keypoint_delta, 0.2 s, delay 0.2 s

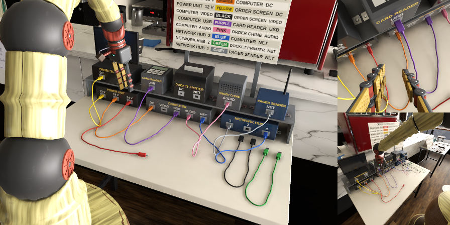R -158 511 1083, 14 98 14, 70 1 -71, 36. Base. Camera 682, 2 51 86, 100 -3 0

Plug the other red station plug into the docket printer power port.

R519501418523501496494500475
